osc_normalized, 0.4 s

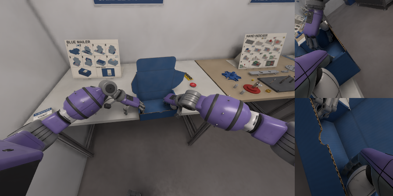R 538 -48 886, 25 -19 -95, 61 79 1, 42, tips 26 24 123, 21 81 126, 4 81 126, -12 82 122. L 445 165 887, -1 1 -100, -31 95 1, 82, tips 15 1 124, 21 -99 124, 4 -94 125, -13 -95 122. Base. Head 12 47. Camera 132 17 1381, 67 14 -73, 21 -98 0

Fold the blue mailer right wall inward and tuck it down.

[0.006, -0.021, 0.000, 0.000, 0.000, 0.000, -0.39, -0.050, -0.053, -0.010, 0.000, 0.000, 0.000, 0.000, 0.000, 0.000, 0.000, 0.000, 0.000, 0.000, 0.000, 0.000, 0.000, 0.000, 0.000, -0.63, 0.000, 0.000, 0.000, -0.006, 0.027, 0.007, 0.000, 0.000, 0.000, 0.000, 0.000, 0.000, 0.000, 0.000, 0.000, 0.000, 0.000]
